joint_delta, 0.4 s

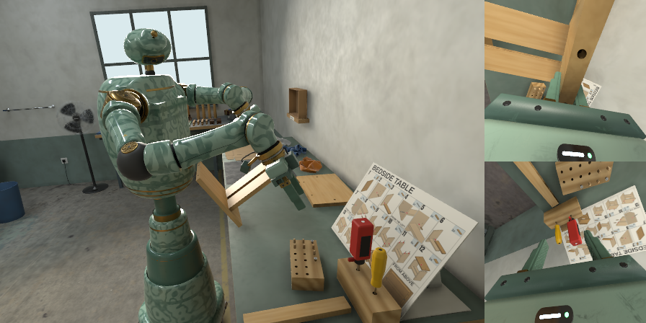R joints 60 54 -47 85 86 -89 48, 593 -404 1125, 50 0 -87, 0 100 0, 70. L joints 87 9 -82 105 108 -139 68, 461 7 1179, 52 16 -84, 80 25 55, 18. Torso joints 461. Base. Camera 575 -1039 1443, -18 93 -32, 98 17 -7

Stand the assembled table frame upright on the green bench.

R498502500502500502500500 L531485482463552509552483 B500500500
